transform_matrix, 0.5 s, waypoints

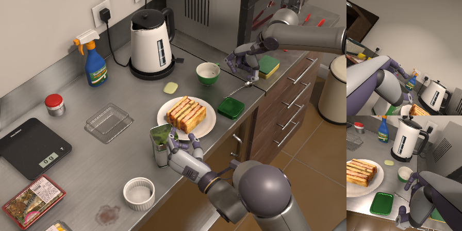R 616 -250 109, -15 23 -96, 97 -16 -19, 21, tips 17 22 117, 26 82 116, 5 36 98, -11 30 88. L 580 95 148, 75 -64 -14, -64 -66 -39, 20, tips 17 -20 137, 25 -78 139, 6 -37 99, -11 -31 88. Camera 71 630 1045, 48 -48 -74, -73 -68 -3
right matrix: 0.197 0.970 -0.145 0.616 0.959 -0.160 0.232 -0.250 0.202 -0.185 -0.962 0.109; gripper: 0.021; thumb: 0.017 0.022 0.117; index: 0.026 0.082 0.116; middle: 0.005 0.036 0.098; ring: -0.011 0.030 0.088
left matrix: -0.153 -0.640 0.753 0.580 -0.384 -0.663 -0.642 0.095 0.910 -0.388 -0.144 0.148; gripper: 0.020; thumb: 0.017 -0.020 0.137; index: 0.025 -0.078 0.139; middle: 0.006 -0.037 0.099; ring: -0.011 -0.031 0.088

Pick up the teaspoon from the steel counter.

right matrix: 0.373 0.921 -0.117 0.630 0.926 -0.360 0.114 -0.265 0.063 -0.151 -0.987 0.099; gripper: 0.004; thumb: 0.017 0.031 0.113; index: 0.025 0.071 0.114; middle: 0.005 0.036 0.099
left matrix: -0.384 -0.669 0.636 0.582 -0.499 -0.429 -0.753 0.070 0.777 -0.607 -0.169 0.163; gripper: 0.001; thumb: 0.017 -0.029 0.137; index: 0.024 -0.070 0.138; middle: 0.005 -0.037 0.099; ring: -0.011 -0.031 0.087
